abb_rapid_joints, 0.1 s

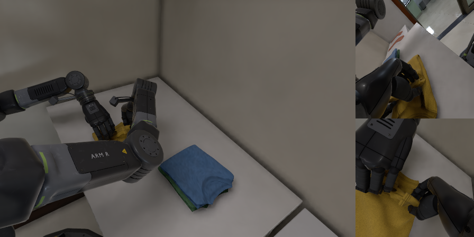R joints 58 0 -67 58 68 -68 -31, 477 93 42, -12 -16 -98, 17 97 -18, 18, tips 15 30 124, 21 63 126, 4 64 125, -13 64 122, -28 66 110. L joints 14 28 -21 102 75 -83 -75, 363 120 41, 10 -20 -97, 17 97 -18, 19, tips 15 -30 124, 21 -64 125, 4 -64 126, -13 -64 121, -27 -66 109. Torso joints 339. Base. Camera 86 -498 682, 58 51 -64, 70 -71 8
T_ROB_R: MoveAbsJ [57.5,0.2,-66.5,57.9,67.6,-68.2,-30.5], vmax, fine, tool0;
T_ROB_R: g_MoveTo 18.2;
T_ROB_R: Set_thumb [14.9,30.3,124.3];
T_ROB_R: Set_index [21.0,63.3,125.7];
T_ROB_R: Set_middle [3.9,63.8,125.4];
T_ROB_R: Set_ring [-12.6,63.7,121.8];
T_ROB_R: Set_little [-27.6,65.9,109.6];
T_ROB_L: MoveAbsJ [14.0,28.1,-20.7,102.4,75.0,-82.7,-74.5], vmax, fine, tool0;
T_ROB_L: g_MoveTo 19.3;
T_ROB_L: Set_thumb [15.3,-29.8,124.5];
T_ROB_L: Set_index [21.2,-64.1,125.2];
T_ROB_L: Set_middle [3.8,-64.0,125.6];
T_ROB_L: Set_ring [-12.7,-64.4,121.3];
T_ROB_L: Set_little [-27.3,-66.4,109.1];
Set_torso [339.5];
Set_base [0.0,0.0,0.0];

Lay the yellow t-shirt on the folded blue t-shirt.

T_ROB_R: MoveAbsJ [56.2,1.2,-65.3,59.2,68.4,-66.4,-31.8], vmax, fine, tool0;
T_ROB_R: g_MoveTo 27.0;
T_ROB_R: Set_thumb [14.9,24.3,124.3];
T_ROB_R: Set_index [21.0,68.3,125.7];
T_ROB_R: Set_middle [3.9,68.8,125.4];
T_ROB_R: Set_ring [-12.6,69.7,121.7];
T_ROB_R: Set_little [-27.6,70.9,109.6];
T_ROB_L: MoveAbsJ [14.7,28.7,-21.9,103.7,72.5,-83.2,-72.6], vmax, fine, tool0;
T_ROB_L: g_MoveTo 27.5;
T_ROB_L: Set_thumb [15.3,-24.8,124.5];
T_ROB_L: Set_index [21.2,-69.1,125.2];
T_ROB_L: Set_middle [3.8,-69.0,125.6];
T_ROB_L: Set_ring [-12.7,-69.4,121.3];
T_ROB_L: Set_little [-27.3,-71.4,109.1];
Set_base [-0.1,-0.2,0.0];
